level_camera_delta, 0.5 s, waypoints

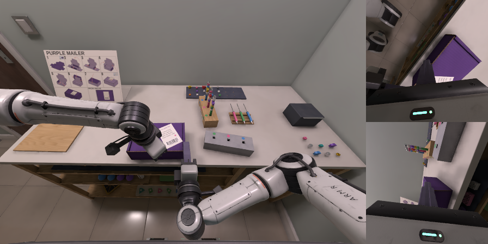R 13 459 286, -3 21 98, -1 98 -21, 0. L -110 470 252, 0 98 18, -71 -13 69, 0. Base. Head 0 48. Camera 1326, 0 74 67, 100 0 0

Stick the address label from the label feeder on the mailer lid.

R500500502500500500501 L500500502500499500500 B500500500 E499500
